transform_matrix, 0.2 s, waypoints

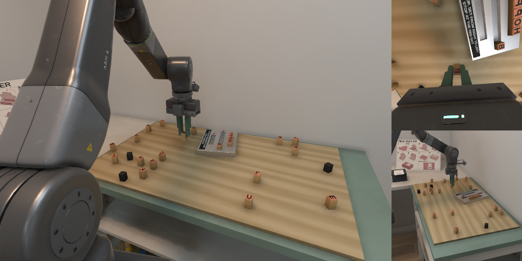R 616 -33 94, 0 1 -100, -22 -97 -1, 17. Camera -87 -232 423, 89 20 -41, 20 -98 -4
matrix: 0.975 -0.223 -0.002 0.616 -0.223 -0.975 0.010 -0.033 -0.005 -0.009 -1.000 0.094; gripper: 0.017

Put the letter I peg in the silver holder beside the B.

matrix: 0.993 -0.120 0.004 0.633 -0.120 -0.993 0.001 -0.096 0.004 -0.001 -1.000 0.094; gripper: 0.000
